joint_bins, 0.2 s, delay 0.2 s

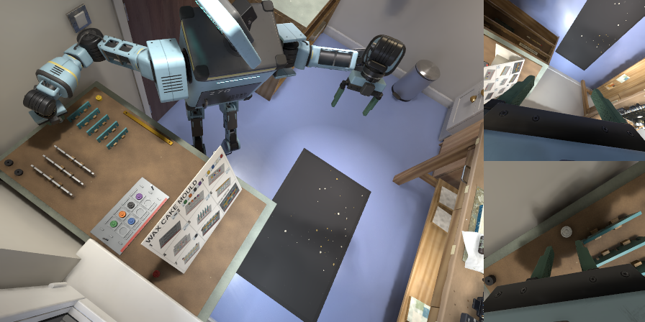R joints -54 39 76 103 60 -98 -58, -19 -721 914, -30 -14 -94, -35 94 -3, 42. L joints 126 62 -54 109 -72 115 -156, 402 325 1279, 29 -17 -94, 51 86 0, 110. Torso joints 456. Base. Camera 746 -341 1974, -32 28 -90, 32 93 18

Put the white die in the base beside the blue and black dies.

128 127 128 127 127 130 125 98 128 128 128 128 128 128 128 255 128 128 128 128
